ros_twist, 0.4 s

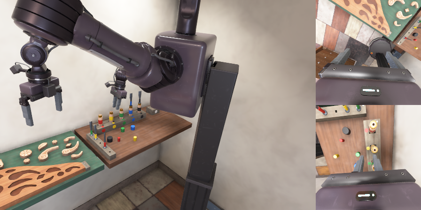R 505 -280 161, 9 18 -98, 91 -42 0, 27. L 427 307 400, 0 0 -100, 0 -100 0, 110. Base. Camera -122 764 765, 28 -86 -43, -93 -36 9

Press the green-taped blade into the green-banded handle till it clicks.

right_twist: {linear: {x: 0.025, y: 0.212, z: -0.065}, angular: {x: 0.00, y: 0.00, z: 0.00}}
right_gripper: {position: 0.027}
left_twist: {linear: {x: -0.001, y: 0.000, z: 0.000}, angular: {x: 0.00, y: 0.00, z: 0.00}}
left_gripper: {position: 0.110}
cmd_vel: {linear: {x: 0.000, y: 0.000}, angular: {z: 0.000}}
